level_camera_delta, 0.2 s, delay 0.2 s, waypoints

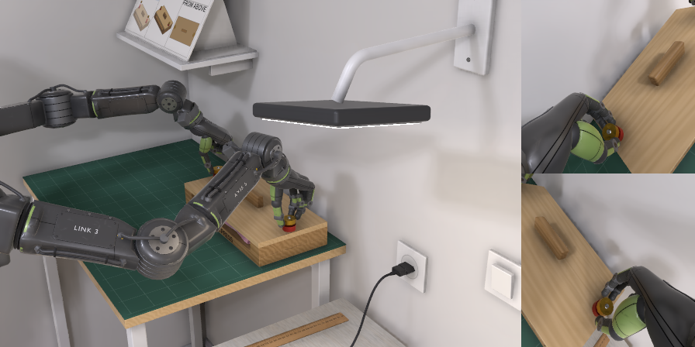R 40 714 1382, 0 100 0, 62 0 79, 33, tips 15 22 124, 24 70 125, 6 70 125, -10 40 60, -22 40 55. L -130 717 1670, -1 100 0, -98 -1 -19, 20, tips 16 -30 124, 24 -64 125, 6 -65 125, -10 -40 60, -21 -39 55. Base. Camera 805, -1 40 92, 100 3 0

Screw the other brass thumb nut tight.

R502498500501431500491t500505500i500496500m500496500r500500506l501499505 L500500500499569500486t498488496i499506498m500505498r500499496l500499497 B500500500
